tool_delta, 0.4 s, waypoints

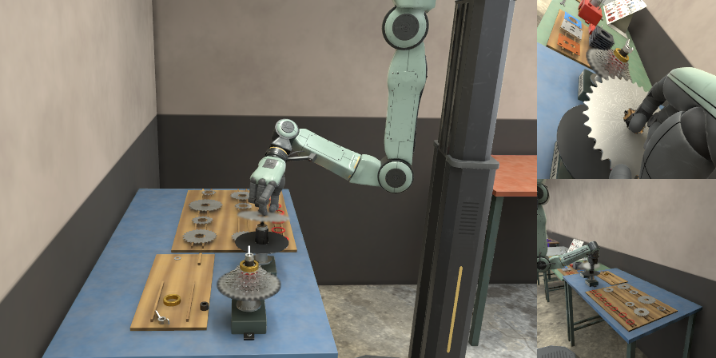R 9 519 1317, -11 97 -21, -33 -23 -92, 26, tips 22 25 129, 22 88 131, 8 52 83, -14 50 74. Base. Camera 678, 1 30 95, 100 -2 0

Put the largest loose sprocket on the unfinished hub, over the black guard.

R501499504500499500486t500504499i501495498m500500500r500500500 B499500500
